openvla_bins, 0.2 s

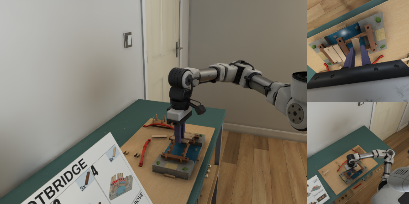R 96 131 853, 3 94 35, -52 31 -80, 17. Base. Camera 529, -3 -94 -35

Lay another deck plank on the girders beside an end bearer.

122 135 118 128 111 121 26 128 128 128
